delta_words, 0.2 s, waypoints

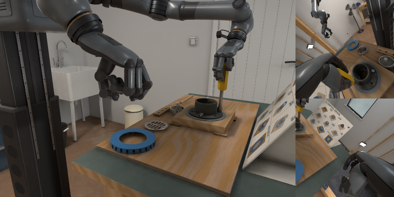R -48 115 388, 0 100 0, 96 -1 -27, 9, tips 17 29 107, 25 64 109, 6 44 75, -13 40 67. L 274 126 753, 0 100 0, 69 0 73, 21, tips 18 -27 123, 25 -61 124, 6 -66 125, -14 -43 56. Base. Camera 319, 0 27 96, 100 0 0

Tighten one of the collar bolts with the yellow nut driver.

R away 1 open 1t500500500i500500500m500500500r500500500 L down 1 ccw 3 open 2t500500500i500499500m500498500r500500500 B500500500
